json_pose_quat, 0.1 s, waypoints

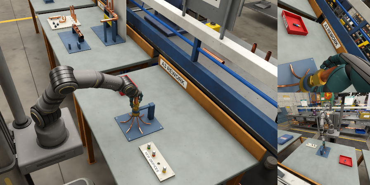R 500 8 161, -2 -2 -100, 88 47 -2, 44, tips 13 11 104, 20 68 105, 6 67 105. Base. Camera 54 -862 1024, 37 69 -63, 89 -45 3
{"arm": {"position": [0.500, 0.008, 0.161], "rotation": [0.003, -0.517, -0.856, 0.013], "gripper": 0.044, "thumb": [0.013, 0.011, 0.104], "index": [0.020, 0.068, 0.105], "middle": [0.006, 0.067, 0.105]}, "base": [0.000, 0.000, 0.000]}

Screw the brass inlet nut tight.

{"arm": {"position": [0.502, 0.007, 0.165], "rotation": [0.000, -0.240, -0.971, 0.000], "thumb": [0.012, 0.011, 0.104], "index": [0.021, 0.069, 0.105]}}
